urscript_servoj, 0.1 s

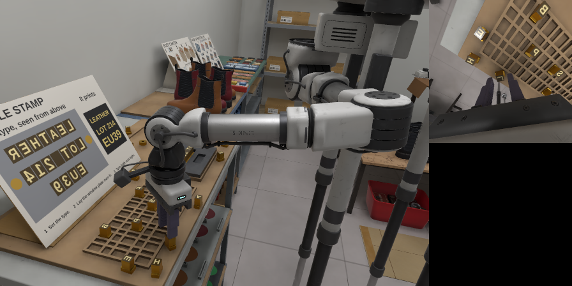R joints -114 94 96 109 88 83 -44, 477 412 68, 0 -1 -100, 77 -64 0, 30. Torso joints 685. Base. Camera 268 891 502, 22 -88 -42, -96 -27 6
servoj([-1.9915, 1.6383, 1.6803, 1.8957, 1.5335, 1.4486, -0.7746])
rq_move(185)
set_torso([0.685])
set_base([0.000, 0.000, 0.0000])

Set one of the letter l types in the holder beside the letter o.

servoj([-1.9903, 1.6326, 1.6891, 1.8947, 1.5417, 1.4421, -0.7741])
set_base([0.000, 0.000, 0.0001])
